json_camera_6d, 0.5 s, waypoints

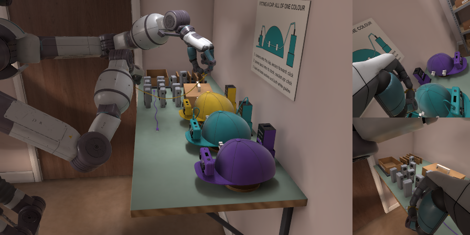R -231 -155 1479, -33 63 70, 72 -31 62, 0, tips 24 44 133, 28 70 136, 9 56 79. L 112 -170 1159, 21 95 24, -67 -3 74, 0, tips 25 -44 133, 27 -70 136, 9 -56 79. Base. Camera 573, 0 -92 -39
{"right": {"position": [-0.231, -0.155, 1.479], "rotation": [-0.606, -0.711, 0.356, 0.724, -0.308, 0.617], "gripper": 0.000, "thumb": [0.024, 0.044, 0.133], "index": [0.028, 0.070, 0.136], "middle": [0.009, 0.056, 0.079]}, "left": {"position": [0.112, -0.170, 1.159], "rotation": [-0.710, 0.317, -0.629, -0.671, -0.034, 0.740], "gripper": 0.000, "thumb": [0.025, -0.044, 0.133], "index": [0.027, -0.070, 0.136], "middle": [0.009, -0.056, 0.079]}, "base": [0.000, 0.000, 0.000]}

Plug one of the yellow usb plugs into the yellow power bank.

{"right": {"position": [-0.248, -0.172, 1.465], "rotation": [-0.784, -0.597, 0.168, 0.464, -0.384, 0.799], "gripper": 0.000, "thumb": [0.026, 0.053, 0.129], "index": [0.029, 0.062, 0.131], "middle": [0.009, 0.056, 0.079]}, "left": {"position": [0.172, -0.189, 1.251], "rotation": [-0.767, 0.549, -0.332, -0.457, -0.104, 0.883], "gripper": 0.000, "thumb": [0.027, -0.055, 0.128], "index": [0.029, -0.059, 0.130], "middle": [0.009, -0.056, 0.079]}, "base": [0.000, 0.000, 0.000]}
